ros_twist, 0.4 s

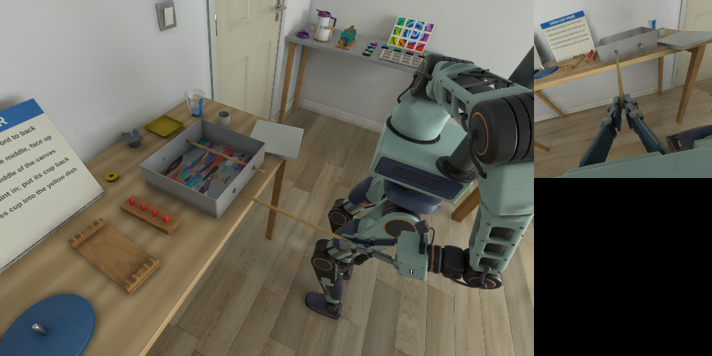R 79 316 39, 92 0 -38, 0 -100 1, 8. Base. Camera 154 784 641, 26 -67 -70, -89 -44 9

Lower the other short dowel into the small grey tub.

twist: {linear: {x: 0.054, y: 0.000, z: 0.000}, angular: {x: 0.00, y: 0.00, z: 0.00}}
gripper: {position: 0.000}
cmd_vel: {linear: {x: 0.000, y: 0.000}, angular: {z: 0.000}}
